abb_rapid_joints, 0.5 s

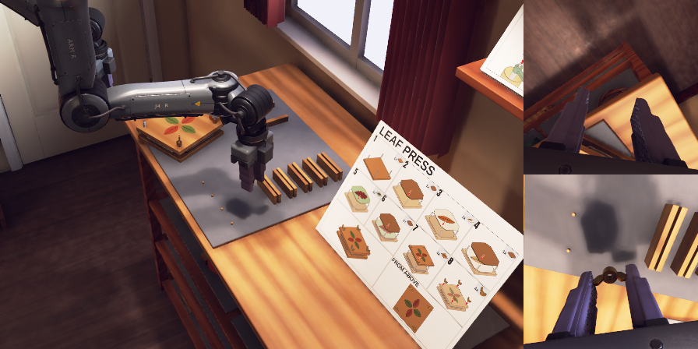R joints -8 -1 8 98 51 -90 2, 346 -353 110, 0 0 -100, 88 48 0, 32. L joints -37 28 -42 122 28 -76 -20, 117 151 108, 0 0 -100, 65 76 0, 46. Torso joints 765. Base. Camera -77 -1310 1024, 32 69 -65, 91 -42 1
T_ROB_R: MoveAbsJ [-7.8,-0.8,8.0,98.2,51.2,-90.3,2.4], vmax, fine, tool0;
T_ROB_R: g_MoveTo 32.5;
T_ROB_L: MoveAbsJ [-36.6,27.9,-41.5,122.3,28.4,-76.3,-20.2], vmax, fine, tool0;
T_ROB_L: g_MoveTo 45.6;
Set_torso [764.7];
Set_base [0.0,0.0,0.0];

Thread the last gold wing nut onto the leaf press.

T_ROB_R: MoveAbsJ [-19.1,3.8,-14.4,108.8,43.6,-88.7,-2.9], vmax, fine, tool0;
T_ROB_R: g_MoveTo 0.0;
T_ROB_L: MoveAbsJ [-36.6,28.0,-41.6,122.3,28.5,-76.3,-20.2], vmax, fine, tool0;
Set_base [-0.1,0.1,0.0];
